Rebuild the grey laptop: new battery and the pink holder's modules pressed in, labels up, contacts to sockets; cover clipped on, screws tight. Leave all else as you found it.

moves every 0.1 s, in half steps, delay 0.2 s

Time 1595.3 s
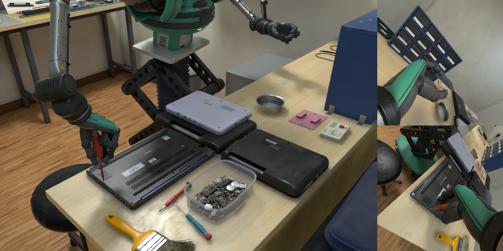C531 R442623416496597476562521575010t515533624i523559625m507557625r490543556l478542551e430519470 L590595575479500402402500521042t515482624i523425626m506425625r490460566l479461560e535562691

hold
hold
R498508499500512500500
R500510500501524498500
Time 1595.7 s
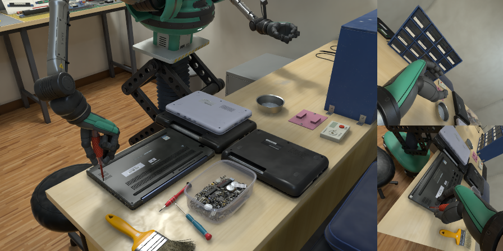C531 R442623416493597477571521567010t515533624i523558625m507557625r490543556l478542551e430518470 L590595575479500402402500521042t515482624i523425626m506425625r490460566l479461560e535562691

R500510500501528498500
R500510500500526500500
R500510500500518500500
hold
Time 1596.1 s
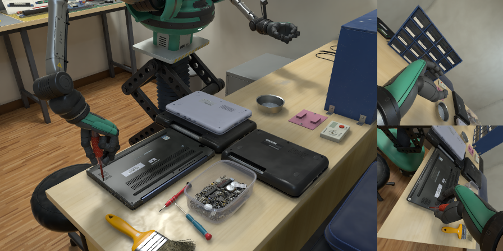C531 R442623416491597479580520557010t515533624i523558625m507557625r490543556l478542551e430517471 L590595575479500402402500521042t515482624i523425626m506425625r490460566l479461560e535562691

hold
R498510499502510501500
R501510498502522501500
R501510498502528501500
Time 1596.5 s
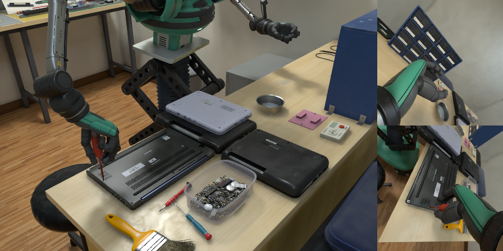C531 R442624416489597479584520550010t515533624i523558625m507557625r490543556l478542551e430516472 L590595575479500402402500521042t515482624i523425626m506425625r490460566l479461560e535562691

R500510500501528498500
R498510499501518498500
hold
hold
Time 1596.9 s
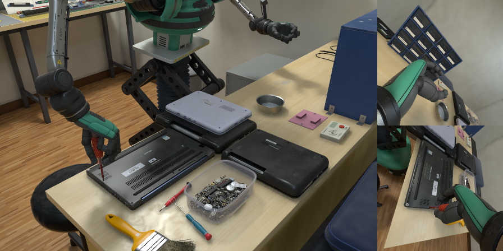C531 R442624416485597482592521535010t515533624i523558625m507556625r490543556l478542551e430515472 L590595575479500402402500521042t515482624i523425626m506425625r490460566l479461560e535562691

R500508500500512500500
R500508500500524500500t504521493m499494498
R500508500500528500500
R500508500502526501500
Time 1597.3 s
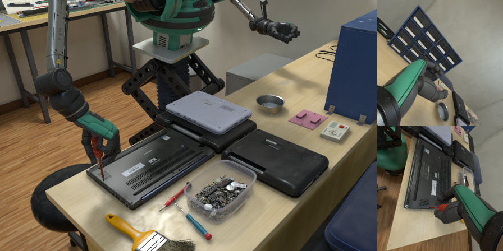C531 R442623416484597482593520529010t515533624i523558625m507557625r490543556l478542551e430514473 L590595575479500402402500521042t515482624i523425626m506425625r490460566l479461560e535562691

R500508500503518500500
hold
hold
R500510500500512500500
